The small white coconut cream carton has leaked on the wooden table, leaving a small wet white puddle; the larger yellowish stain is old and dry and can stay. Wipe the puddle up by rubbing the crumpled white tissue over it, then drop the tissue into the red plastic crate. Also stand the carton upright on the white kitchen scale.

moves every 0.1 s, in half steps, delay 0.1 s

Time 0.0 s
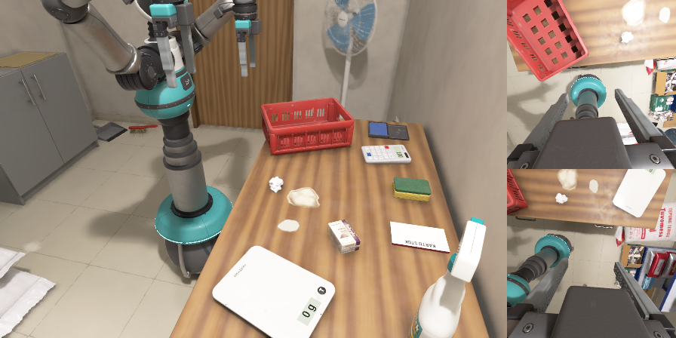C535 R462559419501600500473500404080e401520441 L495581495500600500474500404080e494533561

hold
R495516496500502500500e489512488 L505500517
R485540490500504500500e475526477 L511500540
R475566483498508499500e460536473 L521500566
R469586478498510499500e452544474 L526498585
R466596478498510499500e452548474 L528498597
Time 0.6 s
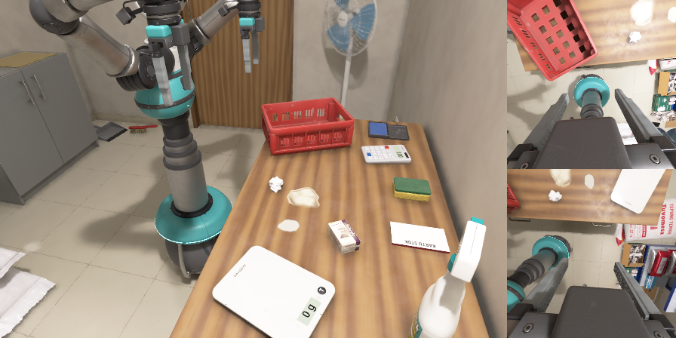C535 R458570416501600499469500405080e396525437 L499581506500600500474500404080e495534570

R465598477498510499500e452548477 L529500598
R465598477498512499500e455552479 L531500599
R465596477498512499500e460552483 L531500599
R465598477498510499500 L531498599
R463596476497510500500 L529498598
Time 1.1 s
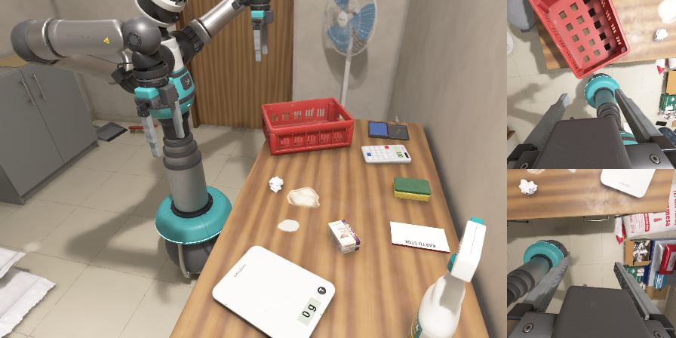C535 R448600409503600498458500409080e381541430 L507581536500600500473499404080e494540599

R465598477497512500500 L529500598
R468598477498514499500 L532500598501500498500e471522569
R478600482498516499500 L529500598e461512564
R494602495497520497500 L529500598e464516558
R526584513497526497500 L528500584e472516544
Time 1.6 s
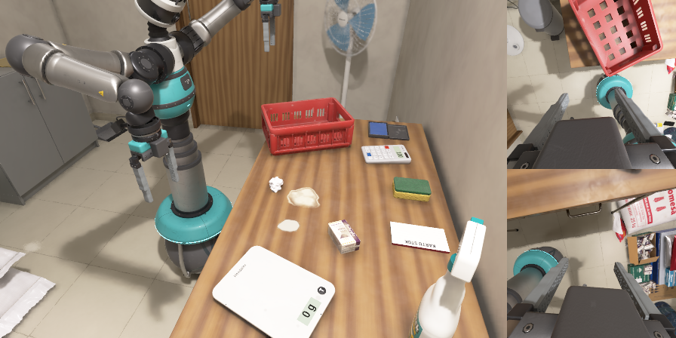C535 R441625404504600496447499415080e378545430 L514581561500600499473499404080e487545615

R559558532494530498500 L520500565e476508530
R579534545494530498500 L513500538e485502516
R588512553495528496500
R588500550497524497500 L500500503
R581496547497522497500 L500500500
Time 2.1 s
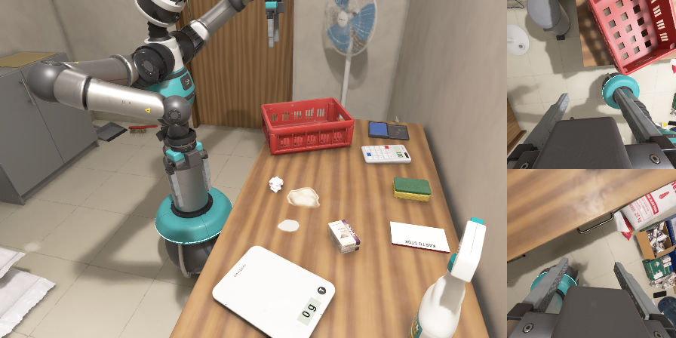C535 R459636415504600491427497432080e390557420 L518581573500600500473500404080e482548623

R576496543498522496497e573646479
R581496547498522496500e593640495
R591496553495524496500e619614511
R595496558495524496500e623570519
R592496558497524497500e618526523
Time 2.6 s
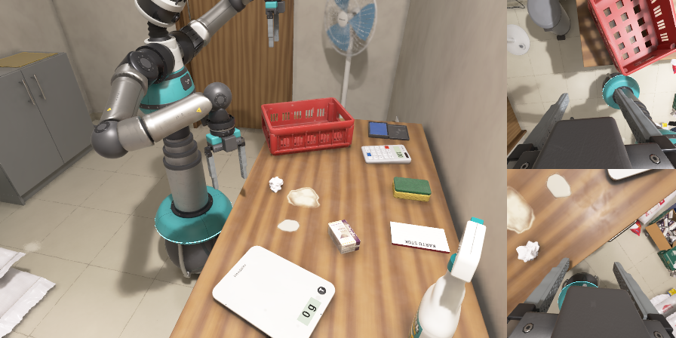C535 R482635428505599488414498449077e413592416 L518581573500600500473500404080e482548623

R590494557497524497500e608502525
R593496557497524495500e604486530
R591500555497524495500e596478534
R584508549498520496500e582476535
R555524531498514496500e548484523
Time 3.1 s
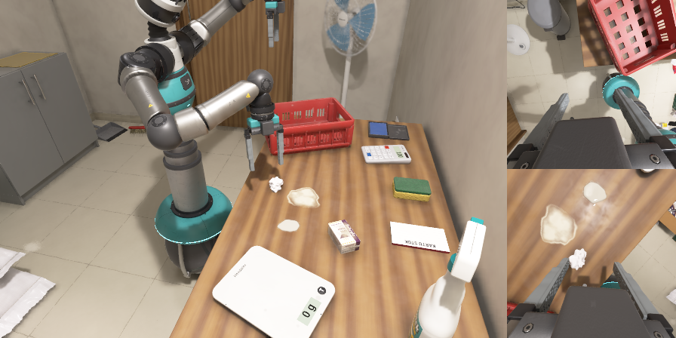C535 R507635444504599484404499471077e444593424 L518581573500600500473500404080e482548623

R524534514500506497497e518494509
R506524505501502498497e500500500
R502508501
hold
hold
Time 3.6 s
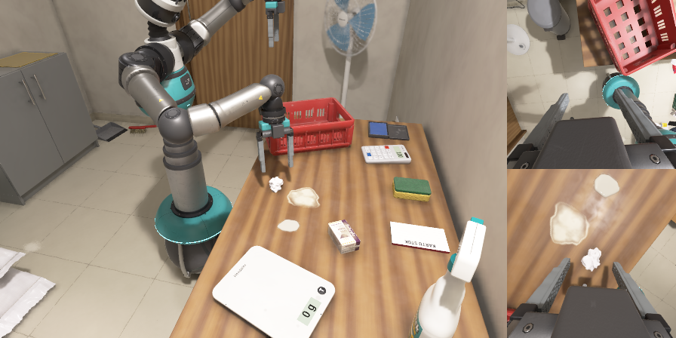C535 R513640447504599483403500475074e450591428 L518581573500600500473500404080e482547623

hold
hold
R499518502
R499538504
R499548504
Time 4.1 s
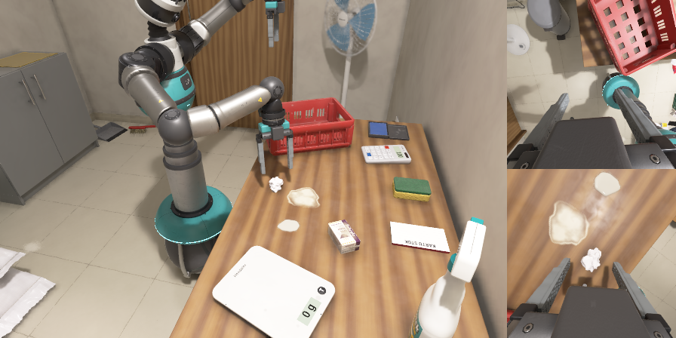C535 R512643447504599483403500475074e450592428 L518581573500600500473500404080e482547623

R499548504
R500546503
R500542503
R500532500
R500522500
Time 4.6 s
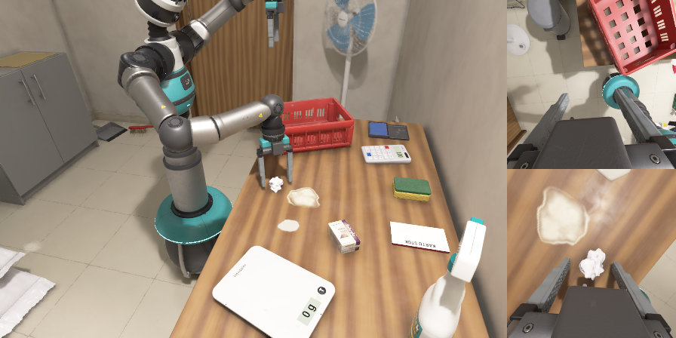C535 R512655448504599484403500475074e449597429 L518581573500600500473500404080e482547623

R500512500
R500504500
hold
R500500500500500500460
R500500500499500502460
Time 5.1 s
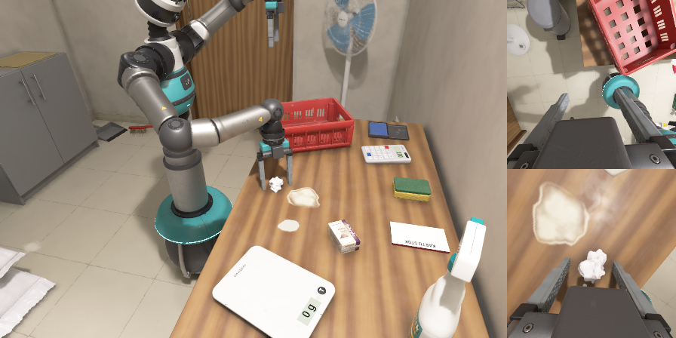C535 R512658448504599483403500475071e449599429 L518581573500600500473500404080e482547623

R500500500499500502460
R500498500500498500460
R500498500500498500460
R500500500
hold
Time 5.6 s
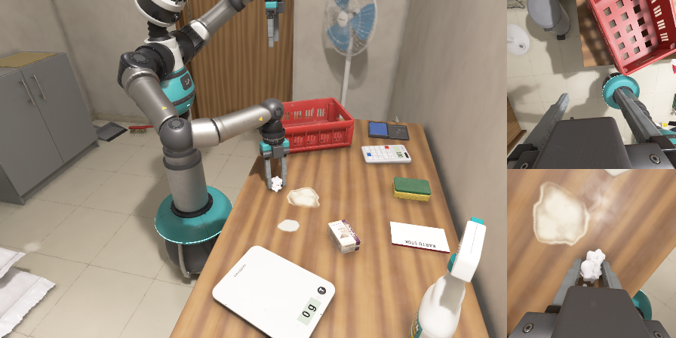C535 R512657448504598483403499474031e449598430 L518581573500600500473500404080e482547623

hold
hold
R500500500500502500495
R501496496
R507480482500498500500
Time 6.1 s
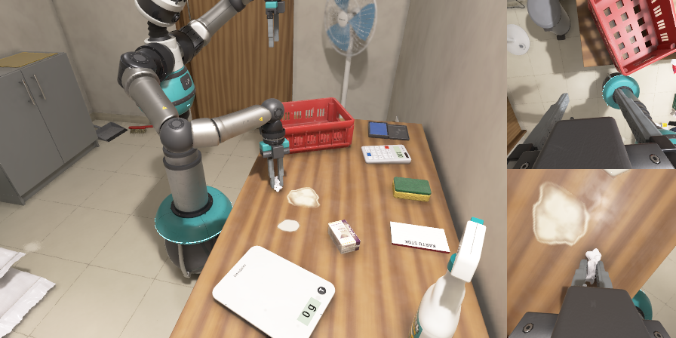C535 R512657448504598483403499475015e449598430 L518581573500600500473500404080e482547623

R513462462500496500500
R523462434500492500500
R532476413500486500500
R535492405500484500500
R533508408500484500500
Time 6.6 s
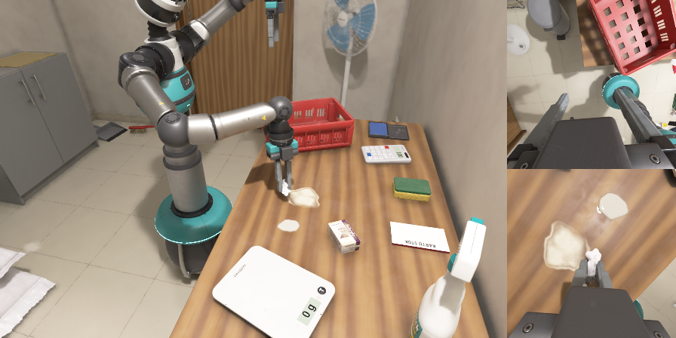C535 R518650432505599484405499467015e449594428 L518581573500600500473500404080e482547623

R529520423498486499500
R523526439498490499500
R515528458498494499500
R509526476
R504516488
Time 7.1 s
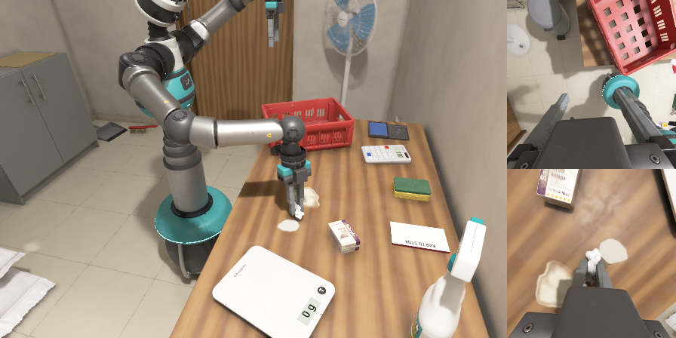C535 R524657414507598484409500459015e453594431 L518581573500600500473500404080e482547623

hold
hold
hold
R496502499
R487506494
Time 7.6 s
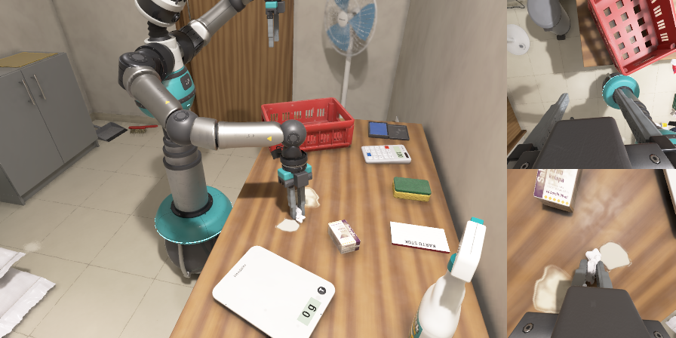C535 R525657414507598484409500459015e454594431 L518581573500600500473500404080e482547623

R473508489501500498500
R458508482
R446508475500500503500
R440508472
R446508475
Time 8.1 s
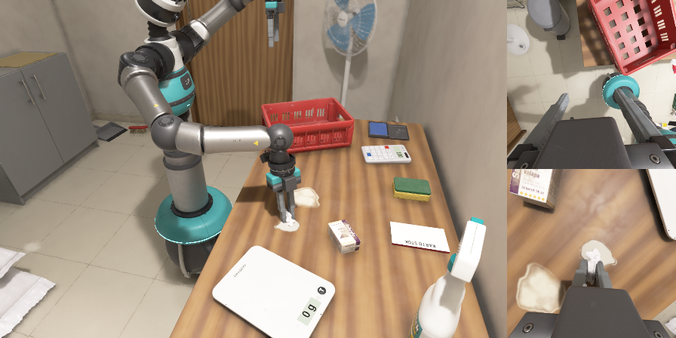C535 R516658410509598484409502458014e445595426 L518581573500600500473500404080e482547623

R459508480
R477506487
R497506495
R516506503
R534506512
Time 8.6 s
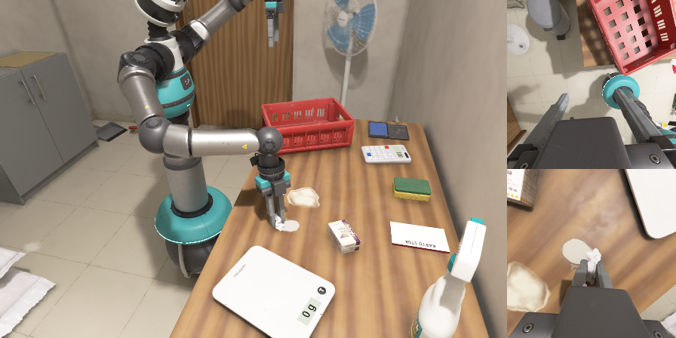C535 R511658407507599484409500458015e439594423 L518581573500600500473500404080e482547623

R549506522
R557504525
R551504520
R541504510
R525504497
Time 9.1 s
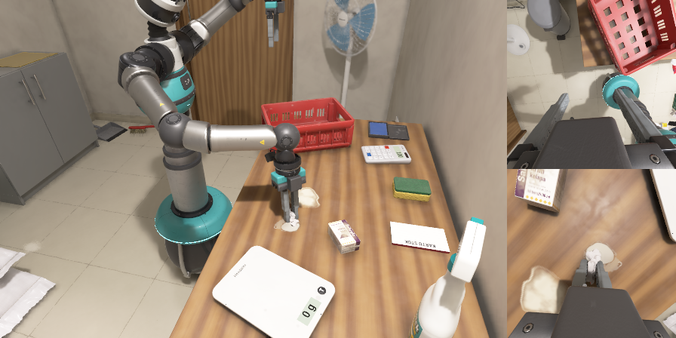C535 R521658411506599484409499459015e450595429 L518581573500600500473500404080e482547623

R508504486
R488502477
R466504472
R455504476
R451504478
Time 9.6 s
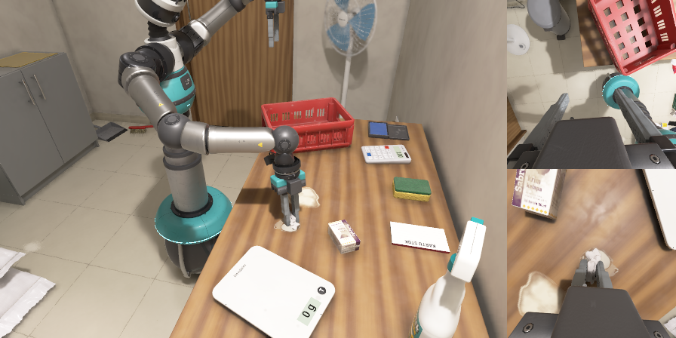C535 R519658407508598484409501458015e449595428 L518581573500600500473500404080e482547623

R458504479
R472504477
R489506478
R508504483
R526504493
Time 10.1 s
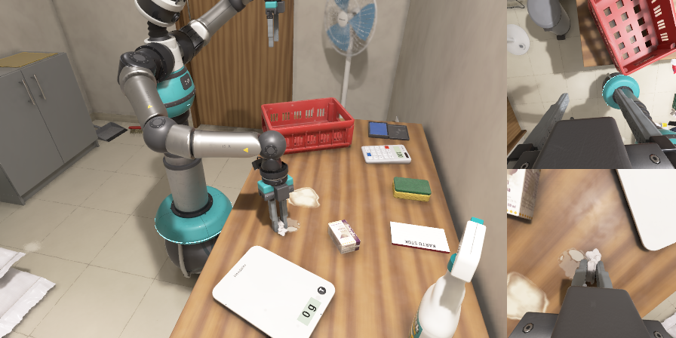C535 R512658402507599484409500458015e442594424 L518581573500600500473500404080e482547623

R541504507
R550504517
R557504525
R552504521
R544502512
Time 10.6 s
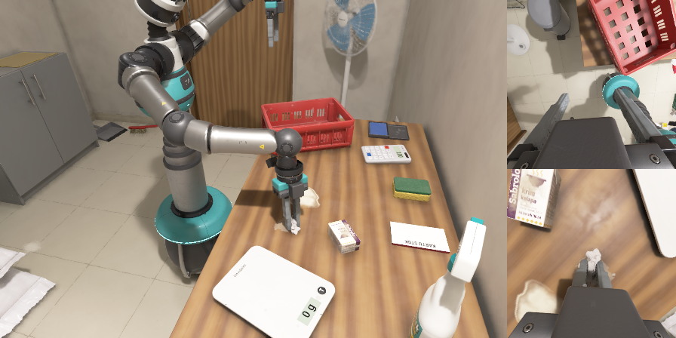C535 R521658404506598484409499459014e452594430 L518581573500600500473500404080e482547623

R527502498
R505502484
R478504472
R453504470
R435504469
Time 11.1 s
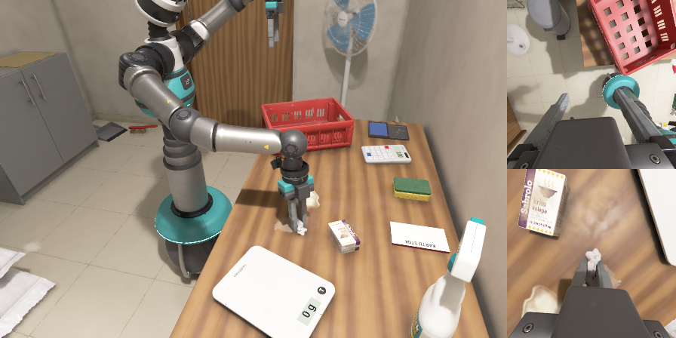C535 R523658401508598484409500458015e456594433 L518581573500600500473500404080e482547623

R431504471
R442504476
R458504482
R473504489500500503500
R487504494
